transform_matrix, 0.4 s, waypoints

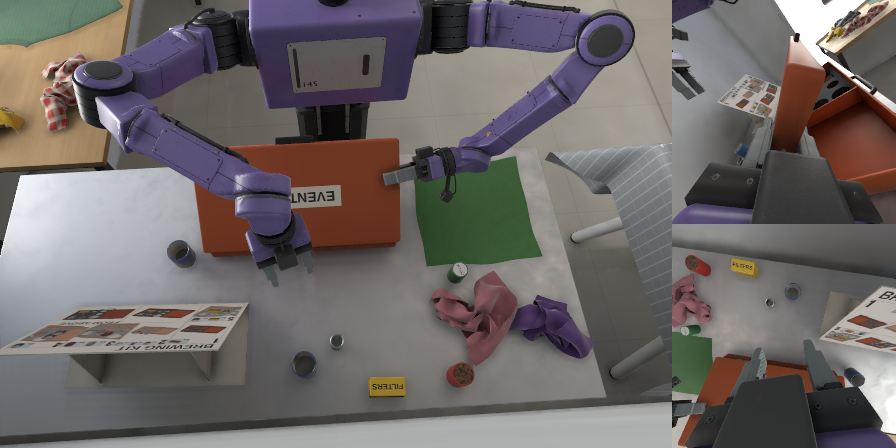R 560 -119 329, 23 8 -97, 30 -95 -1, 55. L 297 106 176, 14 -98 -12, -64 1 -77, 34. Base. Camera 817 -49 1111, -40 2 -92, 8 100 -1
right matrix: 0.924 0.304 0.230 0.560 0.294 -0.953 0.079 -0.119 0.243 -0.006 -0.970 0.329; gripper: 0.055
left matrix: -0.758 -0.638 0.135 0.297 -0.181 0.006 -0.984 0.106 0.626 -0.770 -0.120 0.176; gripper: 0.034
base: 0.000 0.000 0.000

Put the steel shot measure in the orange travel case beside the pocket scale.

right matrix: 0.933 0.284 0.222 0.590 0.275 -0.959 0.071 -0.081 0.233 -0.005 -0.972 0.265
left matrix: -0.762 -0.633 0.135 0.297 -0.179 0.006 -0.984 0.106 0.622 -0.774 -0.118 0.176; gripper: 0.033
